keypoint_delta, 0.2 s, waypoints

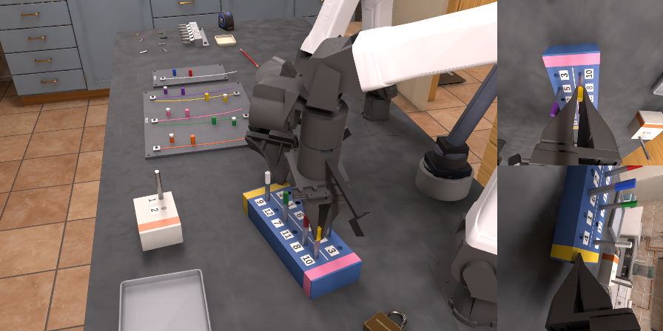R 51 507 707, -36 53 -77, -23 -85 -48, 0. L 92 461 508, -3 99 15, -99 0 -16, 8. Camera 555, -1 56 83, 100 2 0

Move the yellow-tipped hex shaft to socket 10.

R500500500500500500500500500 L500500500485500498515500503
